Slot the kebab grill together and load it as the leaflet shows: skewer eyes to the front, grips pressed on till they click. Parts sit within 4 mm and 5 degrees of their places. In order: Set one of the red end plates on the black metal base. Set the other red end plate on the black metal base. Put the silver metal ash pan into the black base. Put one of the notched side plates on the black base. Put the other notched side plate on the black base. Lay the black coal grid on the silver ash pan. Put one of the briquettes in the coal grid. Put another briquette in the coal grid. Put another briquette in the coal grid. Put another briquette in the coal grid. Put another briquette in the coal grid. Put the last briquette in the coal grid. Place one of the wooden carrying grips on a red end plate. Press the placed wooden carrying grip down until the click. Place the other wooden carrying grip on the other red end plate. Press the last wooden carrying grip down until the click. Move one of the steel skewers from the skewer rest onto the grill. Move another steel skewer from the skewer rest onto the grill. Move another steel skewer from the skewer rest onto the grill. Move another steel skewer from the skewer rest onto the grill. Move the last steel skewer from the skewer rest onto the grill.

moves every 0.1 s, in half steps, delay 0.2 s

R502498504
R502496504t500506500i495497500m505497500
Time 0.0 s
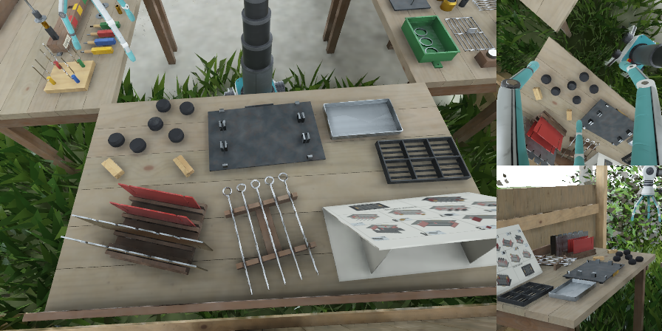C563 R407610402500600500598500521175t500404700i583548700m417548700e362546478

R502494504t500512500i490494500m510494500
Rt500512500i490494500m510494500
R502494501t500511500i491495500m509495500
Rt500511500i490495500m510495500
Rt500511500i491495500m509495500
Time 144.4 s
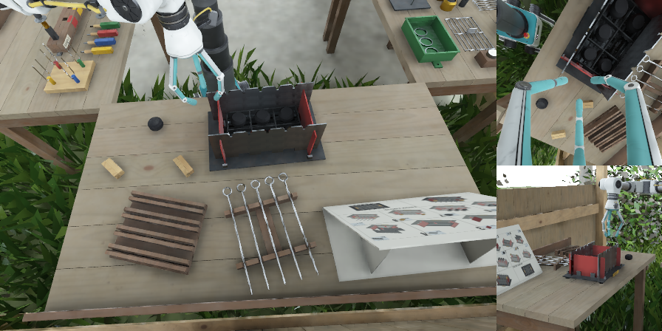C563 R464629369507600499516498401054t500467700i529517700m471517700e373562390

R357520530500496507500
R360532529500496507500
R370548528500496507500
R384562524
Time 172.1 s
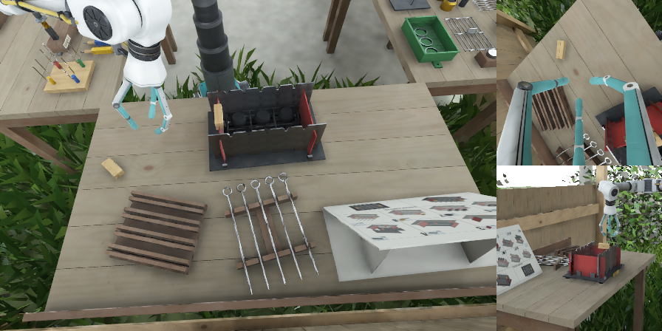C563 R428635348466592482582538543050t500469700i527516699m473516700e369560392

R370562468478466529500
R376560471478466526500
R385554474479470525500e431506550
R406544479482474519500
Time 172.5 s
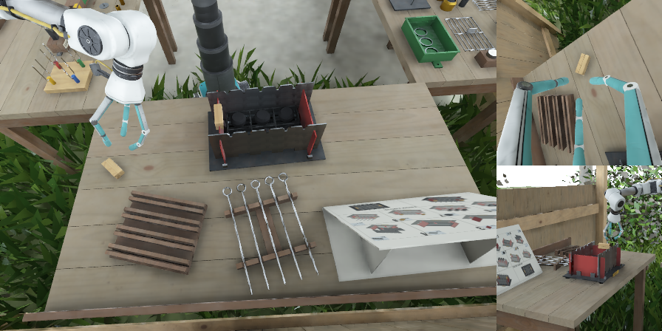C563 R407644341457583465565555552050t500469700i527516699m473516700e358562398

R429534483485480514500
R457520491490488508500
hold
hold
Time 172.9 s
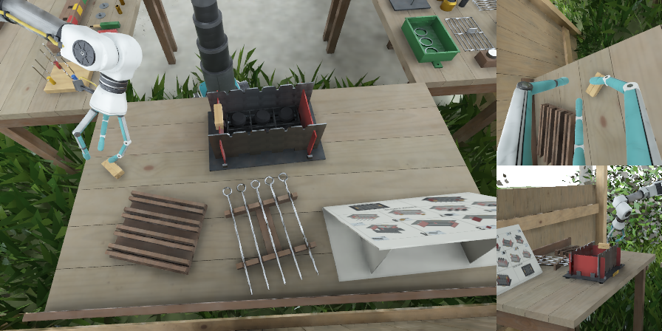C563 R390651336454574451550567554050t500469700i527516699m473516700e348563405

hold
hold
R501508503t500495500i504502500m496503500
R501518503t500490500i509505500m491505500
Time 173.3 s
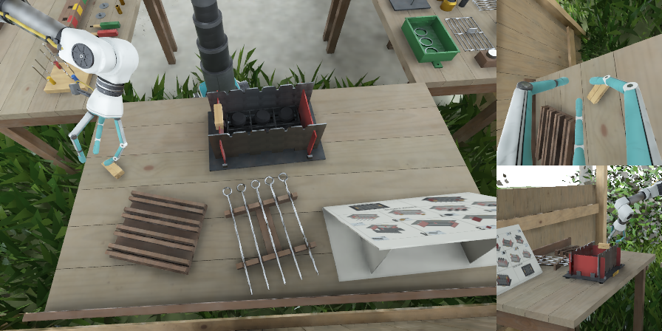C563 R387653335454572448548569554050t500469700i527516699m473516700e347563407

R501534503t500485500i513507500m487508500
R501542503t500484500i515508500m486508500
R501548503t500488500i511507500m489506500
R502548501
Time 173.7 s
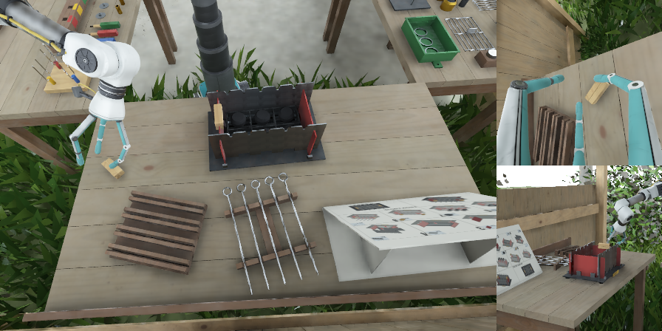C563 R387656335454572448548569554076t500455700i538522700m461522700e347564406

R501546503
R501542503500498500500i501500500
R501536503
R501530503
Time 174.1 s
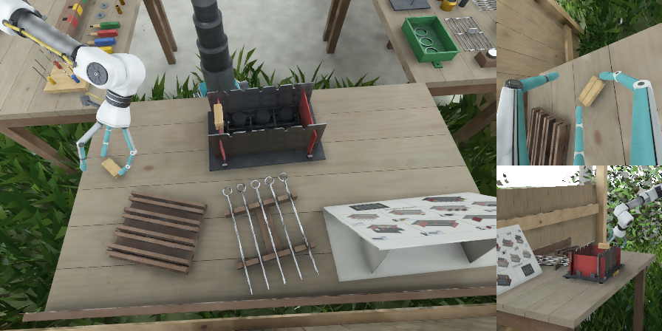C563 R387664335454572448548569554095t500446700i546527700m453527700e349567405

R501518503
hold
hold
hold
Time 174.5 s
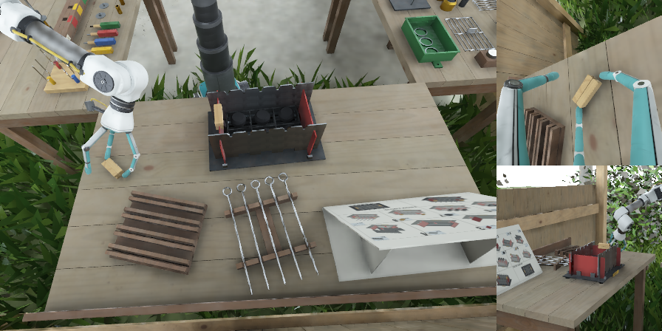C563 R387669335454572448547569554095t500446700i547527700m453527700e350570405

Rt500509500i492496500m508496500
Rm508497500
Rt500509500
Rt500508500
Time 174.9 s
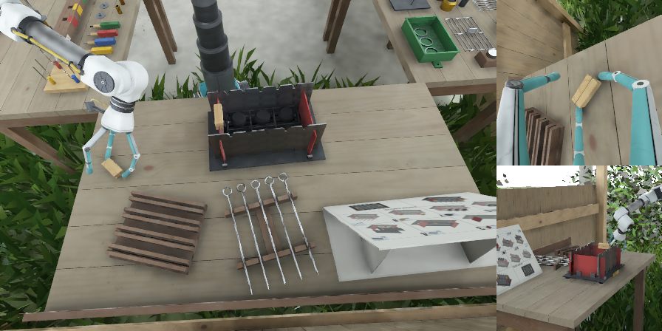C563 R387669335455572448547569554085t500452700i542524700m457524700e350570405

Ri498499500m503499500
hold
hold
Ri497499500
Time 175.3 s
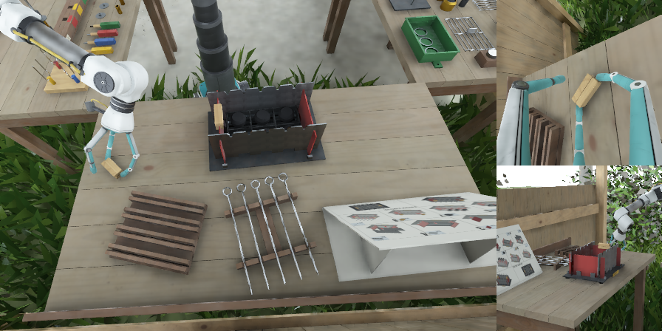C563 R387669335455572448547569554075t500461700i540523700m460523700e350570405

Rt500501499
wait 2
R502476501
R503452502
R511426504501502498500e487470506
R525410508505504496500e489462503
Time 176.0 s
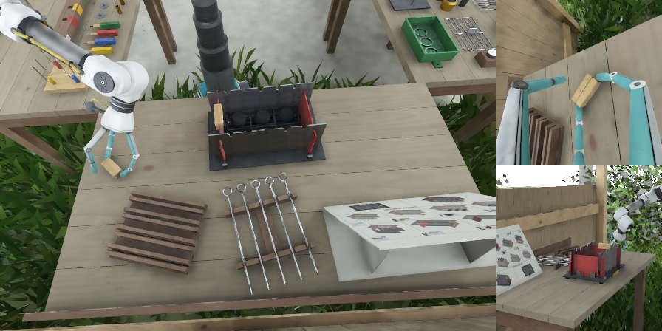C563 R387669335455572448547569555074t500462699i540523700m460523700e350570405

R551400512511508490500
R577398515518512485500
R601402518522516478500
R617412522526518476500
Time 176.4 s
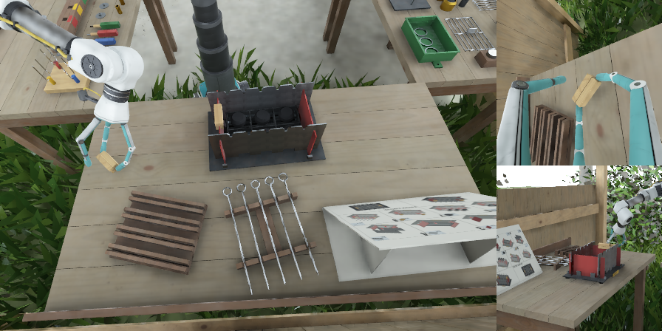C563 R390657336455574450550567555074t500462699i540523700m460523700e349565405

R627424524528518472500
R634432525527520470500
R635440526528520468500e566488460
R637446527527520465500
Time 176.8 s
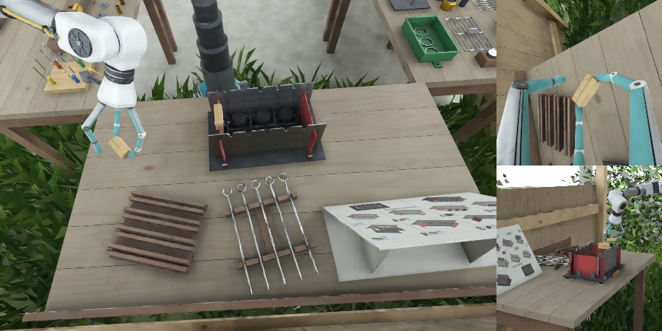C563 R407644339461585464562553558074t500462699i540523700m460523700e356561400

R637452527527520465500
R637456527526520464500
R636458529524522463500
R636458529522522462500
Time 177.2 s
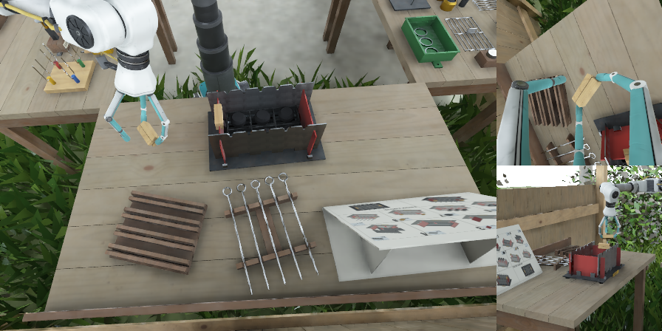C563 R429636344474595481576532557074t500462699i540523700m460523700e366560393

R638458530522522462500
R638460530521520461500
R638462530522520459500e546514485
R636462529520520458500
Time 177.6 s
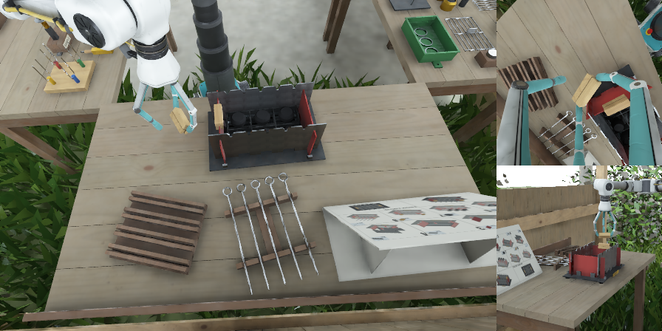C563 R451630349492600495586509550074t500462699i540523700m460523700e376561389

R635464531518522457500
R637466532515522458500
R636472534515522458500
R636476534514520457500
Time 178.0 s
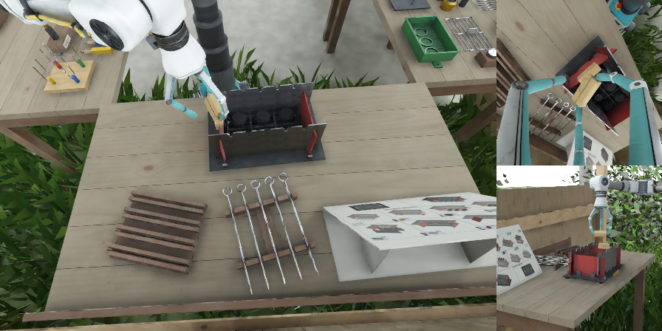C563 R474625354513599506591485540074t500462699i540523700m460523700e384563387

R637482535514520457500
R639488533512522456500
R639498536510522455500
R637508535509522454500
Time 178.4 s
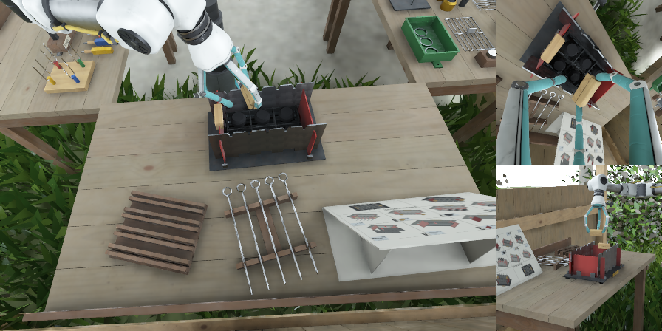C563 R497621360536593511588462527074t500462699i540523700m460523700e390568386

R630526535508520456500
R618542532507518460500
R596560526505514468500
R571572521503512476500
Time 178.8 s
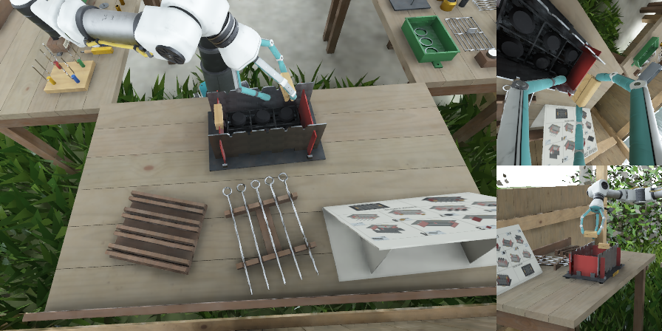C563 R520621364558581511580441515074t500462699i540522700m460523700e395577386

R546572513500508484500
R526564511
R512544507
R506524506
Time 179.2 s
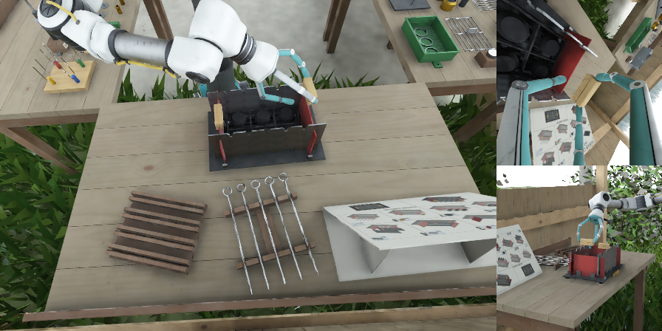C563 R534631368570571508571430508074t500462699i540522700m460523700e399588389

hold
hold
hold
hold
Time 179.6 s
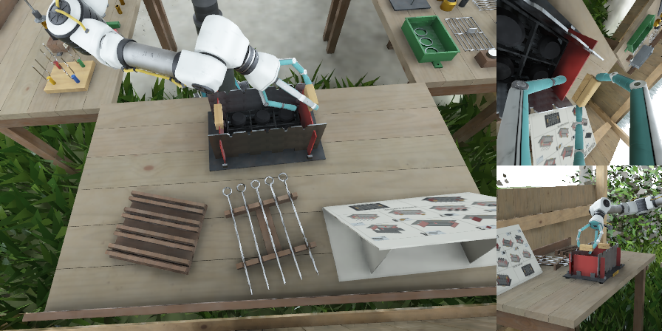C563 R535636368571570507570429508074t500462699i540522700m460523700e399592390

R501512503
R500524504501502503500
R500534504
R500532504
R501528503
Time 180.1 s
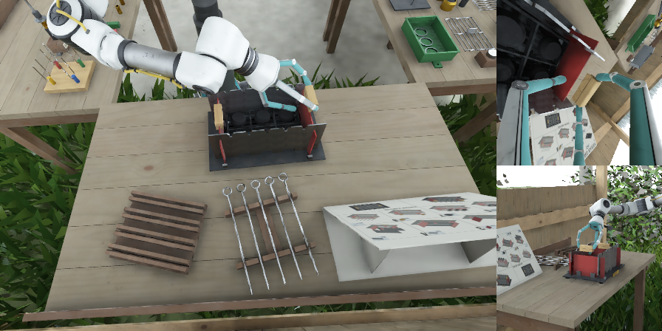C563 R535638368571570507570429507074t500462699i540522700m460523700e399592391

R499526502
R501524503
R501522503
R501514503
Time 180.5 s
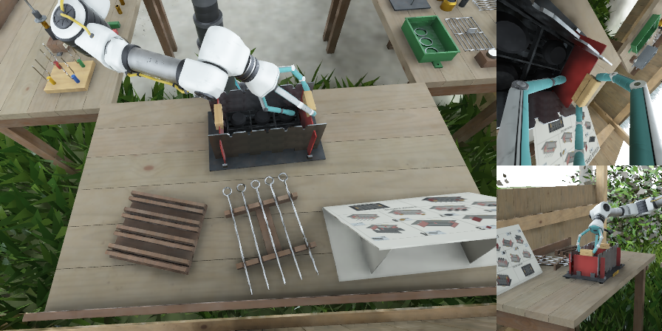C563 R535643368570571507570429507074t500462699i540522700m460523700e400594392

R501508503
hold
hold
hold
